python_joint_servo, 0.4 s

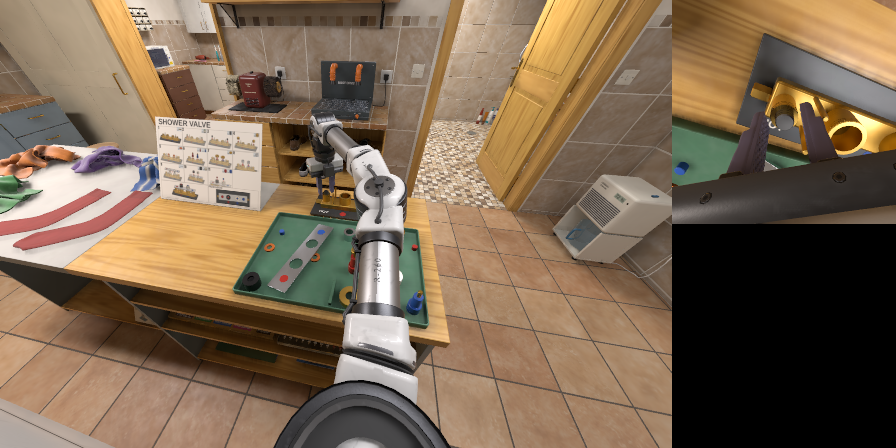R joints 2 102 -99 42 -76 93 2, 896 225 937, 1 0 -100, 60 -80 1, 32. Torso joints 582. Base. Camera 251 21 1381, 72 19 -67, 25 -97 0
arm.servo_j([0.029, 1.782, -1.731, 0.726, -1.321, 1.615, 0.039])
arm.gripper.move(0.032)
torso.move(0.582)
base.move(0.000, 0.000, 0.000)

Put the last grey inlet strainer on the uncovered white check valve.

arm.servo_j([0.072, 1.822, -1.712, 0.791, -1.303, 1.641, 0.065])
